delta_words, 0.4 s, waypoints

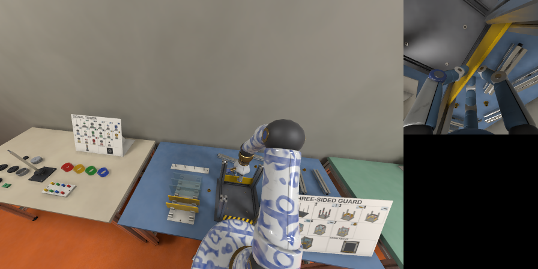R 228 760 440, -1 100 -4, 13 4 99, 1, tips 0 -12 146, 6 4 146, -6 4 146. Base. Camera 854, 0 67 74, 100 0 0

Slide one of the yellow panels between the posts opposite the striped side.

R down 25 tipaway 0 close 1t498514492i487490491m511491492 B500500500
